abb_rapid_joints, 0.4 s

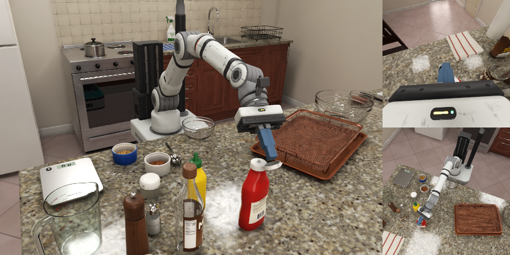R joints 3 37 62 159 -28 26, 877 -88 234, 78 -22 -58, -27 -96 0, 0. Torso joints 435. Camera 1319 -542 589, -79 43 -43, 47 88 1
MoveAbsJ [3.5,37.2,62.1,159.0,-28.4,25.7], vmax, fine, tool0;
g_MoveTo 0.0;
Set_torso [435.4];

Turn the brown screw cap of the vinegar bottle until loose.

MoveAbsJ [3.4,37.1,60.5,156.2,-30.9,29.1], vmax, fine, tool0;
g_MoveTo 40.0;
